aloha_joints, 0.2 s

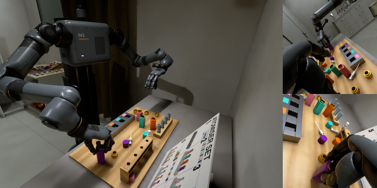R joints 19 51 -22 94 82 -68 -51, 556 -275 80, 1 0 -100, 37 93 0, 21, tips 17 28 123, 25 65 125, 6 66 124, -13 41 58. L joints 0 47 0 120 99 -77 -56, 448 192 181, 5 -34 -94, -12 93 -35, 96, tips 17 13 122, 29 -106 123, 6 -107 125, -18 -107 121. Torso joints 704. Camera 925 -482 493, -58 70 -40, 76 65 4
[0.005, 0.814, -0.002, 2.099, 1.719, -1.350, -0.978, 1.00, 0.017, 0.013, 0.122, 0.029, -0.106, 0.123, 0.006, -0.107, 0.125, -0.018, -0.107, 0.121, 0.339, 0.898, -0.383, 1.640, 1.439, -1.179, -0.886, 0.22, 0.017, 0.028, 0.123, 0.025, 0.065, 0.125, 0.006, 0.066, 0.124, -0.013, 0.041, 0.058, 0.704]

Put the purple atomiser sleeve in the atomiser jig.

[0.004, 0.814, -0.002, 2.099, 1.720, -1.350, -0.979, 1.00, 0.017, 0.013, 0.122, 0.029, -0.106, 0.123, 0.006, -0.107, 0.125, -0.018, -0.107, 0.121, 0.321, 0.919, -0.392, 1.757, 1.477, -1.244, -0.928, 0.07, 0.020, 0.055, 0.113, 0.024, 0.051, 0.120, 0.006, 0.053, 0.119, -0.013, 0.042, 0.056, 0.704]
